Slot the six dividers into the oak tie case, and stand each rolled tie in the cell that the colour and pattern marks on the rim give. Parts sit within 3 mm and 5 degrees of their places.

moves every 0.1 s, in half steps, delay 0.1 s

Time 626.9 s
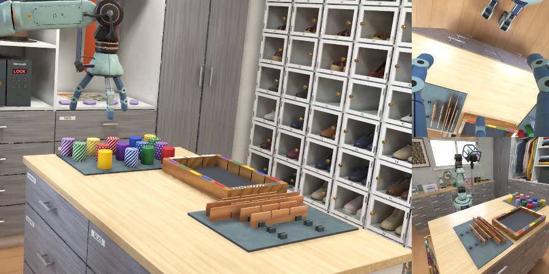C511 R436553613500600500458500591142t500418647i571541647m429541647e355512590

hold
R500496500
R500486500e500486500
R500472500e499472499
R500462500e499462499
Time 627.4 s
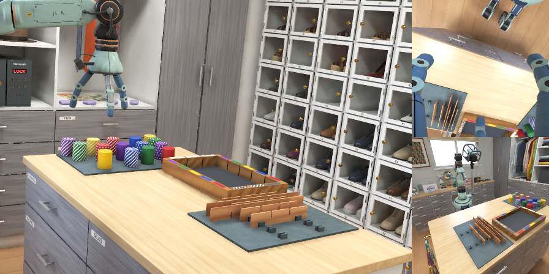C511 R436551613501600500458500591142t500418647i571541647m429541647e355511590

R500452500e503460500
R501448501e503460500
R501452501e503460500
R500456500e500458500
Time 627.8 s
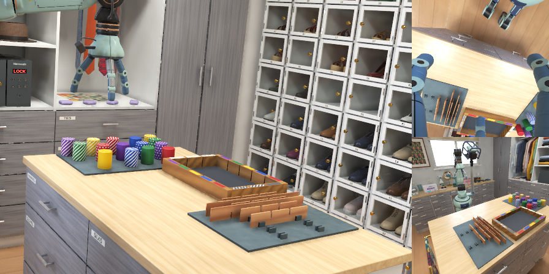C511 R436540613501600500458500591142t500418647i571541647m429541647e356503590

R500456500e499458499
R500458500e499458499
R501462501e499458499
R501460501e499456499
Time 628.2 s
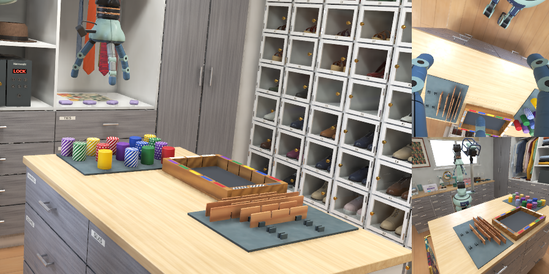C511 R436530613501600500458500591142t500418647i571541647m429541647e356493590

R500456500e499454499
R500456500e497452497
R500460500e496452499
R501472499e494452497
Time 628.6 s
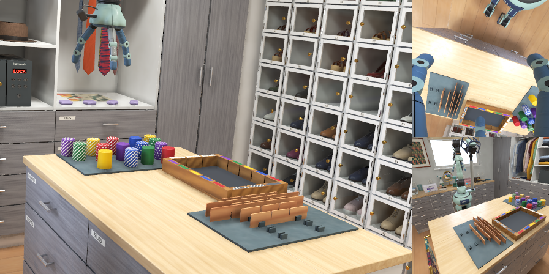C511 R436521613501600500458500591142t500418647i571541647m429541647e356483590

R500486500e496466499
R500498500
hold
hold
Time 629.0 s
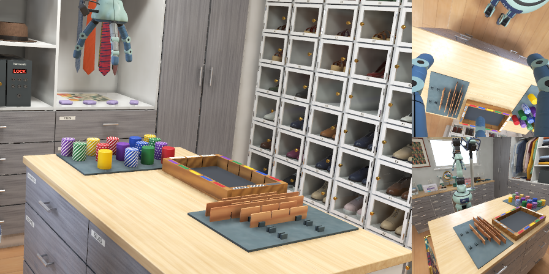C511 R437519613500600500458500591142t500418647i571541647m429541647e355476590

R499496499
hold
R505508507t500509500i492495500m508495500
R504524522t500512500i490494500m510494500
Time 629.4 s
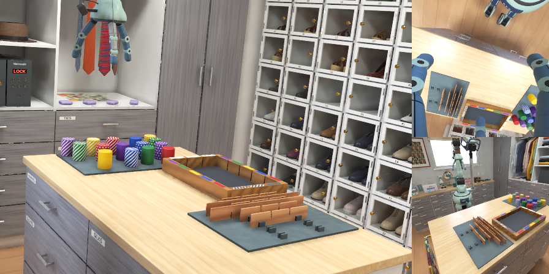C511 R437519613500600500458500591142t500418647i571541647m429541647e355476590

R506544538t500511500i490495500m510495500
R511562553t500508499i491495499m509495499
R512572563t500506500i491495500m509495500
R514576567t500505500i491494500m509494500
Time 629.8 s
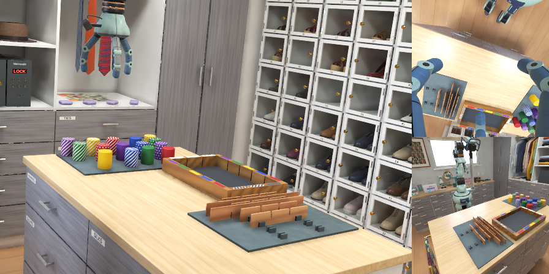C511 R438530622500600499458501591117t500433647i557533647m443533647e358476590

R514576567t500506500i490494500m510494500
R513576566t500507500i490494500m510494500
R513578566t500508500i490495500m510495500
R513578566t500508500i490494500m510494500
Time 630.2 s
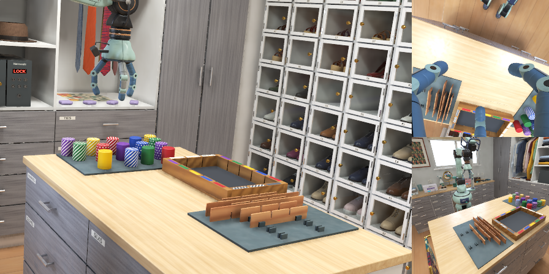C511 R441547637500600499458501591094t500440647i546526647m454526647e365478594

R514576565t500508500i490494500m510494500
R514576565t500508500i490494500m510494500
R513576566t500509500i489494500m511494500
R513576566t500511500i489494500m511494500
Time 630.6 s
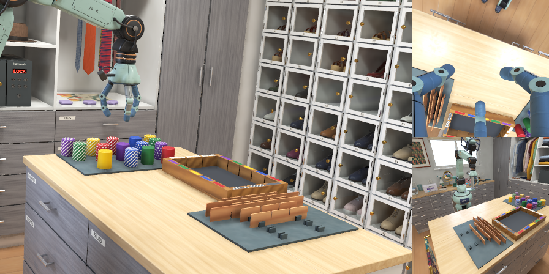C511 R444564651500600499458501591070t500450647i534520647m466520647e375481602

R514576565t500512500i489494500m511494500
R514576565t500512500i489494500m511494500
R513576566t500512500i490494500m510494500
R512574563t500513500i495497500m505497500
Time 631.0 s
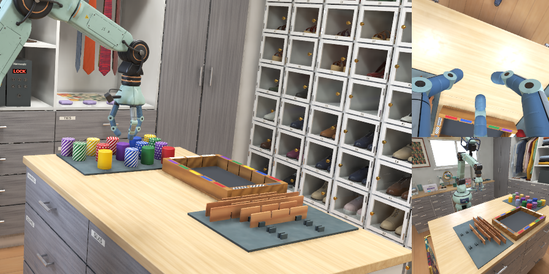C511 R447581666500600499458501591041t500465647i522513647m478513647e385487612

R512568558t500513500i496498500m504498500
R509552544t500502499i496498498m504498498
R505532527t500509496i486492493m514492493
R502514513t500502499i497498499m503498499
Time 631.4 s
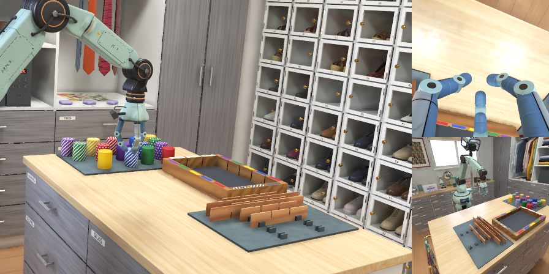C511 R450594677500600500458500591024t500476646i516509646m484509646e392494622

Rt500512496i489493494m511493494
Rt500518492i483490488m518490488
Rt500498502i507504503m493504503
Rt500493505
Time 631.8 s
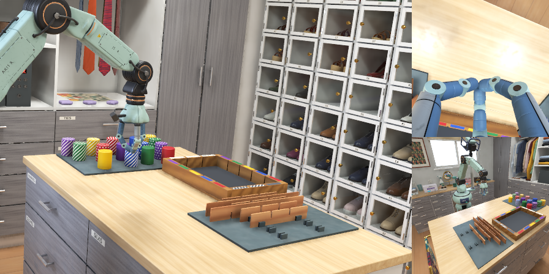C511 R450595678500600500458500591000t500490641i506501641m495501641e393495624

B500498500
B501496501
B501493501
R501500499 B502491502
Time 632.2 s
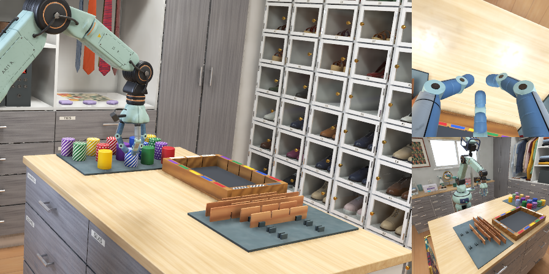C511 R450595677500600500458500591021t500481647i516509646m484509646e394495623

B502489502
B503487503
B503485503
B503482503
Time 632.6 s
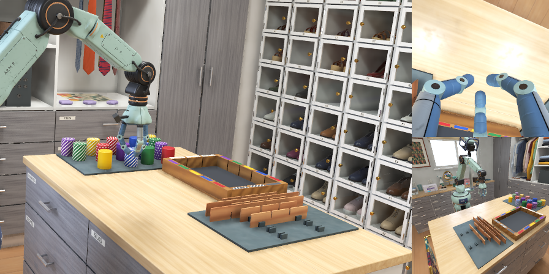C511 R453595674500600500457500590022t500481647i516509647m484509647e396495619

B504480504
B505478504
B505476504
B505474505
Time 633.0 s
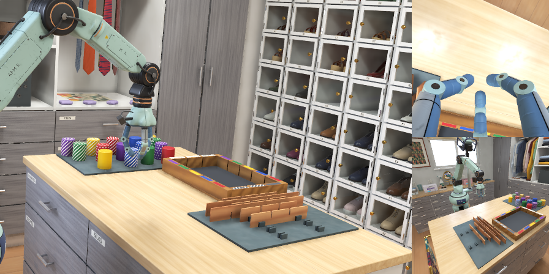C511 R457595667500600500456500590022t500481647i516509647m484509647e401495613

B505472506
B505471506
B506469506
B507468506
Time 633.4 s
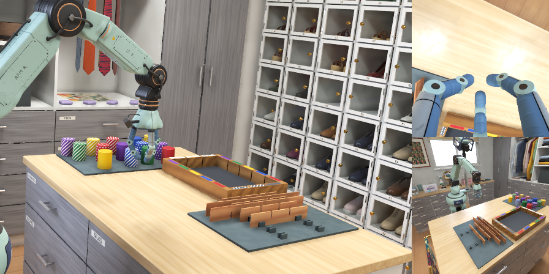C511 R463595659500600500455500589022t500481647i516509647m484509647e408495604

B507467506
B507465506
B507464507
B507463507
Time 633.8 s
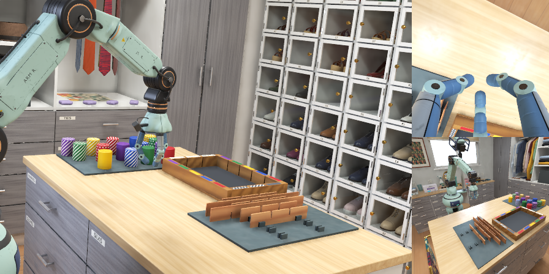C511 R471595649500600500453500588022t500481647i516509647m484509647e417495593

B507463507
B508462507
B508461508
B508460508
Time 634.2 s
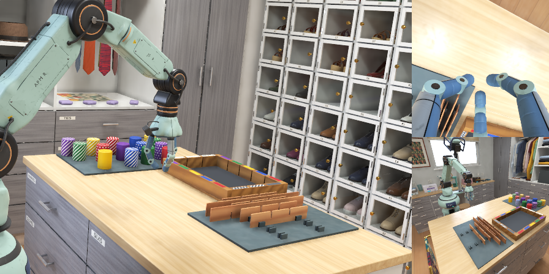C511 R480595638500600500451500587022t500481647i516509647m484509647e426495581

B508460508
B508460507
B507460507
B507461507
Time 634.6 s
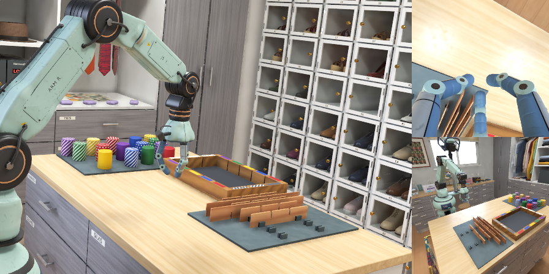C511 R489595626500600500449500586022t500481647i516509647m484509647e437495568

B508462508
B508462508
B508461507
B507462507
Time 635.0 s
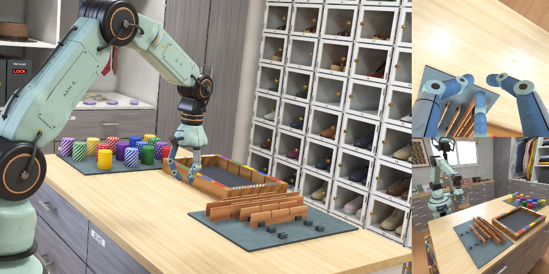C511 R499595615500600500447500585022t500481647i516509647m484509647e448495555

B507463507
B507464507
B507466506
B507467506
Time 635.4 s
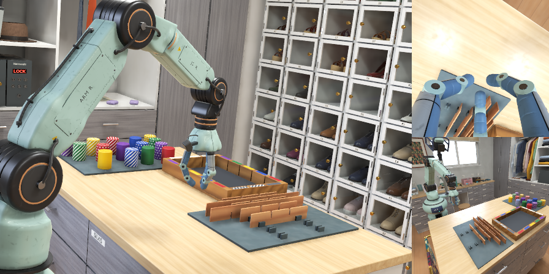C511 R508595605500600500445500584022t500481647i516509647m484509647e459495544

B507467506
B506469506
B505471506
B505473506
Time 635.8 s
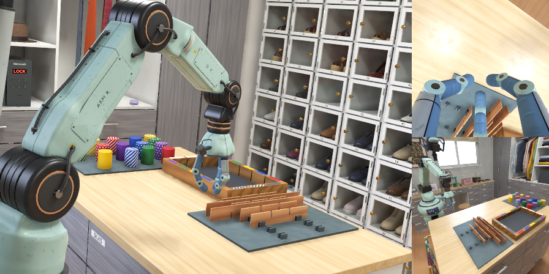C511 R516595596500600500444500583022t500481647i516509647m484509647e468495534

B505474505
B505476504
B505478504
B504480504
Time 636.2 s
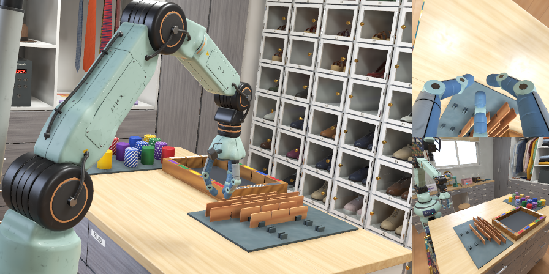C511 R523595589500600500442500582022t500481647i516509647m484509647e476495527

B503482504
B503484503
B503486502
B502489502
